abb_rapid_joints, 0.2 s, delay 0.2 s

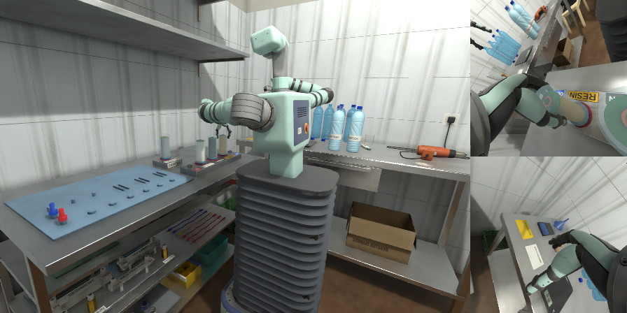R joints 110 139 -80 136 -140 119 -145, 269 -506 313, 0 0 -100, 50 -87 1, 81, tips 13 -10 103, 18 89 104, 3 90 105. L joints 94 -6 -52 34 134 -104 -44, 446 -194 150, 0 0 -100, 66 75 0, 53, tips 14 -6 105, 21 -71 105, 6 -72 106. Torso joints 254. Base. Camera -303 924 393, 49 -83 -26, -86 -52 3
T_ROB_R: MoveAbsJ [109.6,138.8,-80.4,135.5,-140.1,118.5,-144.8], vmax, fine, tool0;
T_ROB_R: g_MoveTo 80.6;
T_ROB_R: Set_thumb [12.6,-10.4,103.3];
T_ROB_R: Set_index [17.8,89.0,104.3];
T_ROB_R: Set_middle [3.4,89.6,105.3];
T_ROB_L: MoveAbsJ [94.2,-5.9,-51.6,33.8,134.1,-103.9,-43.8], vmax, fine, tool0;
T_ROB_L: g_MoveTo 52.9;
T_ROB_L: Set_thumb [14.0,-5.9,104.7];
T_ROB_L: Set_index [21.3,-71.4,105.3];
T_ROB_L: Set_middle [6.0,-71.5,105.5];
Set_torso [254.4];
Set_base [0.0,0.0,0.0];

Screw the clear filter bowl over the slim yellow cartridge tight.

T_ROB_R: MoveAbsJ [109.6,138.8,-80.2,135.6,-140.1,118.7,-144.9], vmax, fine, tool0;
T_ROB_L: MoveAbsJ [93.3,-4.6,-52.1,36.8,132.9,-102.0,-41.3], vmax, fine, tool0;
T_ROB_L: g_MoveTo 60.8;
T_ROB_L: Set_thumb [13.0,-0.5,104.7];
T_ROB_L: Set_index [20.4,-77.3,105.3];
T_ROB_L: Set_middle [6.1,-77.2,105.5];
Set_base [-0.1,0.1,0.0];
